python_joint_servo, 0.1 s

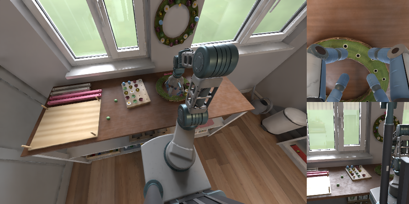R joints 31 -26 2 128 0 49 -49, 489 -113 880, 0 0 -100, 73 69 0, 61, tips 0 -40 157, 40 0 158, 0 40 157, -40 0 157. Torso joints 529. Base. Camera 10 148 1489, 56 -12 -82, -21 -98 0
arm.servo_j([0.546, -0.454, 0.040, 2.240, 0.003, 0.859, -0.850])
arm.gripper.move(0.061)
arm.move_thumb(0.000, -0.040, 0.157)
arm.move_index(0.040, 0.000, 0.158)
arm.move_middle(0.000, 0.040, 0.157)
arm.move_ring(-0.040, 0.000, 0.157)
torso.move(0.529)
base.move(0.000, 0.000, 0.000)

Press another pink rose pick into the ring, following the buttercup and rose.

arm.servo_j([0.447, -0.488, 0.025, 2.263, 0.004, 0.850, -0.754])
arm.gripper.move(0.062)
arm.move_index(0.041, 0.000, 0.158)
arm.move_middle(0.000, 0.041, 0.157)
arm.move_ring(-0.040, 0.000, 0.158)
